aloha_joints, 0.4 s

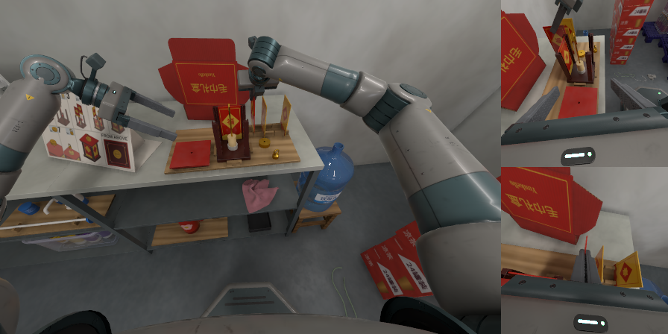R joints 89 20 -77 92 -130 83 63, 804 -34 1033, 70 8 -71, 11 -99 0, 2. L joints 59 56 -34 107 -74 79 -28, 607 238 1041, 22 -73 -64, -96 -29 0, 128. Torso joints 626. Base. Camera 135 -1 1349, 67 -2 -75, -3 -100 0
[1.034, 0.978, -0.594, 1.866, -1.293, 1.373, -0.489, 1.00, 1.562, 0.349, -1.341, 1.598, -2.273, 1.444, 1.101, 0.02, 0.626, 0.000, 0.000, 0.000]

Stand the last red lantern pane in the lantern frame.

[1.034, 0.978, -0.594, 1.866, -1.293, 1.373, -0.489, 1.00, 1.652, 0.422, -1.232, 1.607, -2.022, 1.374, 0.757, 0.00, 0.626, 0.000, 0.000, 0.000]
